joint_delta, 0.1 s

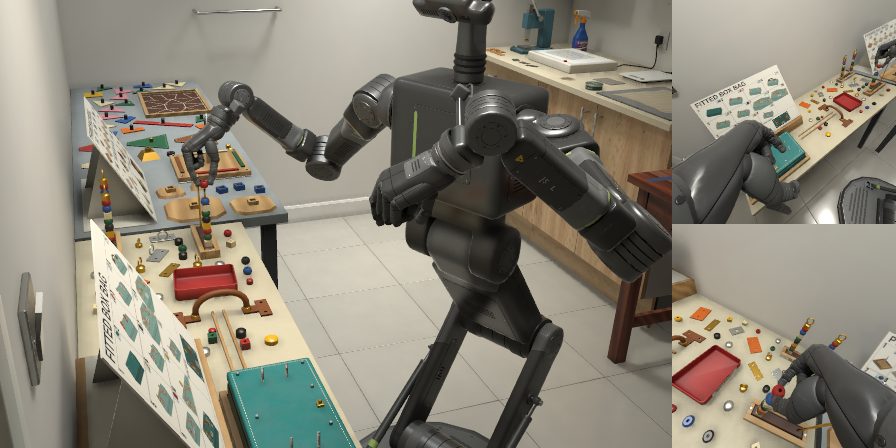R joints -19 45 59 117 63 -92 15, 290 -541 197, 11 23 -97, 90 -43 0, 8, tips 15 28 124, 16 58 126, 6 45 63, -10 42 56, -22 42 51. L joints 75 52 -39 99 103 -91 15, 429 202 375, -27 -28 -92, -76 65 2, 29, tips 15 -16 124, 15 -78 125, 6 -44 74, -10 -41 66, -22 -39 59. Torso joints 344. Base. Camera 1232 872 826, -64 -65 -41, -71 70 1

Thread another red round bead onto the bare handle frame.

R497491494499494509494492t501515495i502485495m500500500r500500500l501499501 L500500500500500500500501t500500500i500500500m500500500r500500500l500500500 B500500500
